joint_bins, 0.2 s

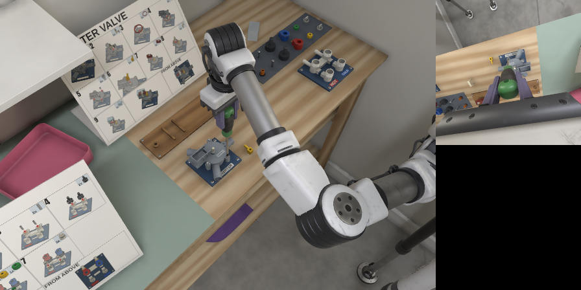R joints -80 105 74 97 71 106 160, 661 235 221, -4 0 -100, 3 100 0, 31. Torso joints 614. Base. Camera 299 631 931, 38 -39 -84, -71 -70 0

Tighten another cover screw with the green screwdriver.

126 133 130 127 123 125 88 50 128 128 128 128
